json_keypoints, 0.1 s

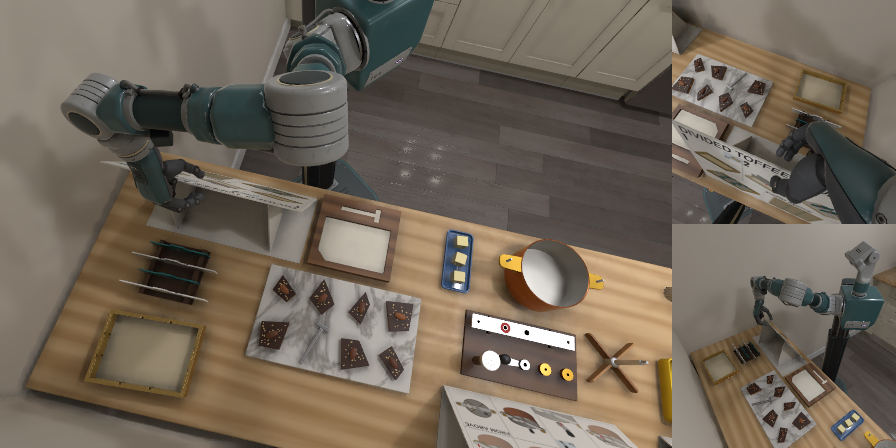R 98 -496 279, 1 59 -81, 52 -69 -50, 28, tips 15 25 125, 24 68 126, 6 69 125, -10 40 66, -21 39 60. Base. Camera 491 -525 935, -23 28 -93, 64 76 7
{"arm": {"points": [97.4, -566.6, 375.9, 85.7, -479.3, 291.0, 110.5, -512.7, 266.9], "thumb": [14.9, 25.4, 124.7], "index": [23.7, 67.9, 125.6], "middle": [5.9, 69.0, 125.2], "ring": [-10.0, 40.3, 66.1], "little": [-21.4, 39.3, 60.0]}, "base": [0.0, 0.0, 0.000]}

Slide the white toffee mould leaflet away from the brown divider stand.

{"arm": {"points": [92.2, -560.3, 361.6, 81.8, -475.1, 275.1, 103.6, -504.4, 253.9], "thumb": [15.3, 30.7, 123.6], "index": [23.2, 65.1, 125.1], "middle": [5.9, 67.1, 124.4], "little": [-21.4, 39.3, 59.0]}}
